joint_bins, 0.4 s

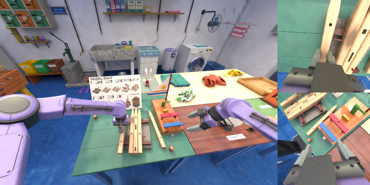R joints 99 97 85 123 -45 -81 -19, 424 -311 184, 22 49 -84, 91 -42 0, 85. L joints 112 26 54 104 -55 -72 86, 469 90 69, 1 0 -100, -3 -100 0, 25. Torso joints 728. Base. Head -2 39. Camera 136 -4 655, 77 -3 -63, -4 -100 0

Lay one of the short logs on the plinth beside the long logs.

128 128 128 128 128 128 128 231 127 121 129 125 129 129 130 2 128 128 128 128 128 128
